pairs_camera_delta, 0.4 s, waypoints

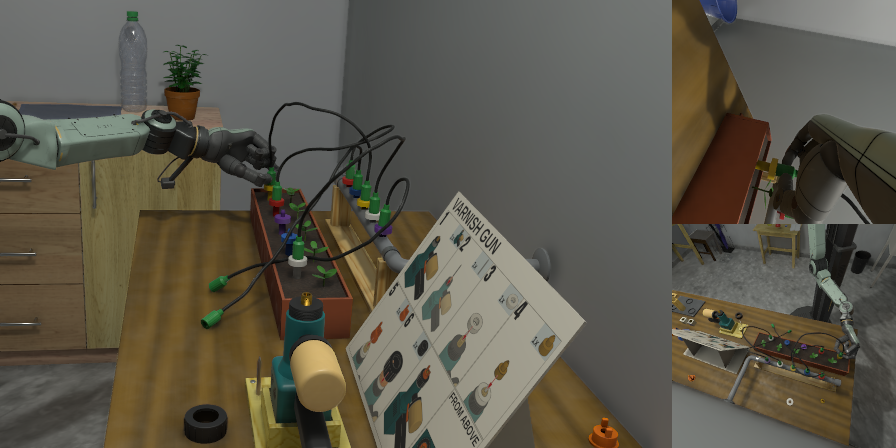R -125 -93 1605, 84 54 -7, 33 -42 85, 3, tips 19 39 128, 24 69 130, 8 54 75, -14 51 68. Base. Camera 564, 7 -94 -33

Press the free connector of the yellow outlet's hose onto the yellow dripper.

position x=+2 y=+4 z=+4 rotation rx=-0.1 ry=-0.1 rz=+0.3 grip=-3 thumb thumb_x=+5 thumb_y=+15 thumb_z=-7 index index_x=+3 index_y=-15 index_z=-8 middle middle_x=+0 middle_y=+0 middle_z=+1 ring ring_x=+0 ring_y=+0 ring_z=+0 | base forward=+0 left=+0 turn_left=+0.0
